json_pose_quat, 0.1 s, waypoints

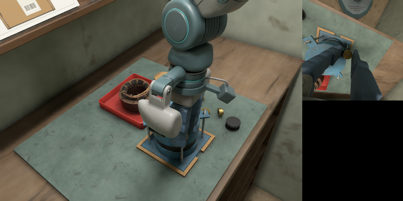R 477 -164 124, 5 12 -99, 29 95 13, 31. Camera 412 180 545, 25 -71 -66, -96 -28 -6
{"arm": {"position": [0.477, -0.164, 0.124], "rotation": [0.016, 0.149, 0.987, 0.065], "gripper": 0.031}}

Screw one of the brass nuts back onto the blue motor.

{"arm": {"position": [0.472, -0.163, 0.123], "rotation": [0.002, -0.012, 0.998, 0.066]}}
